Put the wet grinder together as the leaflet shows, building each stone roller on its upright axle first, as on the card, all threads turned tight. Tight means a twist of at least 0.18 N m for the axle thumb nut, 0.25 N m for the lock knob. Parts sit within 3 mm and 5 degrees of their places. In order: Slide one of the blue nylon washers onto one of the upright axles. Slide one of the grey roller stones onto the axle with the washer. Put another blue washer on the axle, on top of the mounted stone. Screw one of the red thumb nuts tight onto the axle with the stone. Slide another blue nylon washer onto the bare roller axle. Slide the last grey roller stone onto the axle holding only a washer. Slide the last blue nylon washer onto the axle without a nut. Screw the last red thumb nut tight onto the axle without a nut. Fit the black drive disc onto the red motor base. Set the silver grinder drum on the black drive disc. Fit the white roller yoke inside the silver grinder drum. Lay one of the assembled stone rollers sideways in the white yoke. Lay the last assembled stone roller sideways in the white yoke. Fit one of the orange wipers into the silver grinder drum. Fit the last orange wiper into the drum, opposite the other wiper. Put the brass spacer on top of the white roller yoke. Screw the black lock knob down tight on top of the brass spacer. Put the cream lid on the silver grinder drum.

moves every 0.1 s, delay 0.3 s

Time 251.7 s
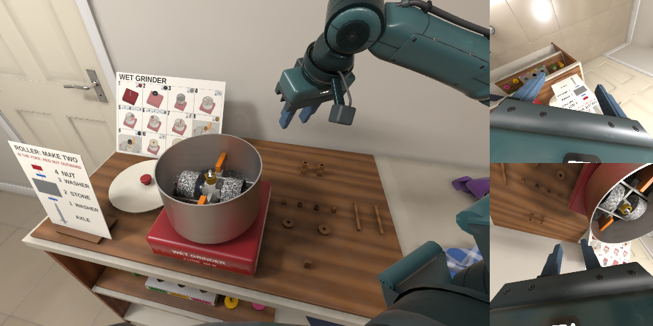C541 R526562354487590542407504463036e602537317 L380558276471590533434457562096e373529189

R502499500
hold
hold
B499499496
B498497486
B495495472
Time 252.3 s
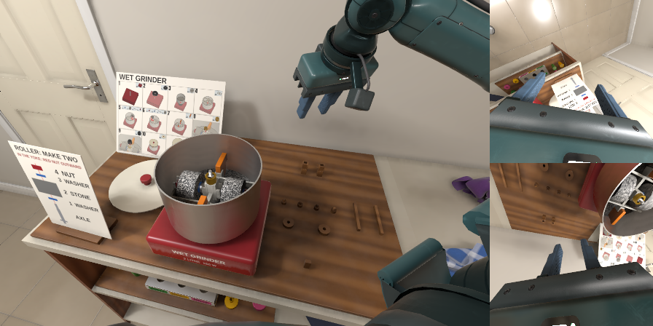C541 R533558354492590543404505472036e605536314 L380558276471590533434457562096e373529189

B492492457
B490489445
B489487435
B487486429
B486486425
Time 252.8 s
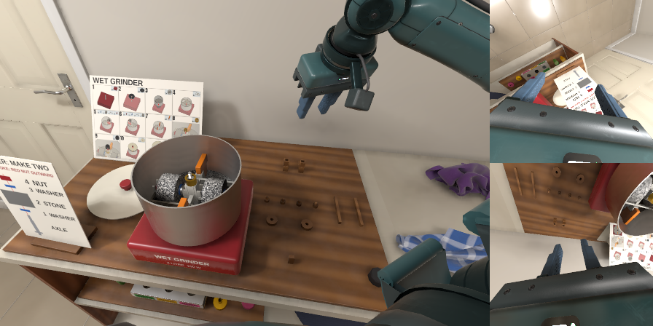C541 R533558354492590543404505472036e602536316 L380558276471590533434457562096e373529187

B486486425
B487487429
B489488436
B491490446
B493492457
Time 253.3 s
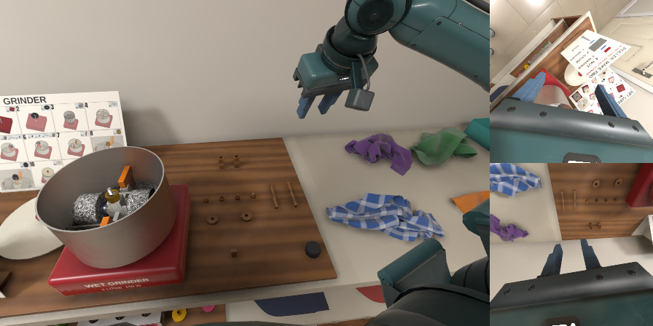C541 R533558354492590543404505472036e601536317 L380558276471590533434457562096e372529186

B495494471
B497497486
B500498491
B502496484
B503492468
